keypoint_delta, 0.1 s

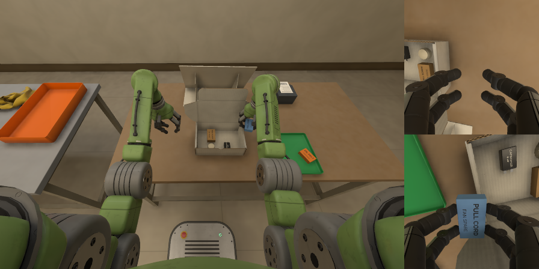R 234 600 480, 4 99 12, -98 1 22, 34, tips 19 -25 146, 18 25 146, -18 25 146, -18 -25 146. L -143 567 431, 17 98 0, -98 17 0, 30, tips 19 23 147, 18 -23 147, -18 -23 146, -18 23 146. Base. Head 0 55. Camera 737, 0 82 57, 100 0 0

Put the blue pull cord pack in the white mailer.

R449505506482500508509499493t500513496i500481494m500482494r500519494 L500500500496501500504499500t500500500i500500500m500499500r500500500 B500500500 E500500
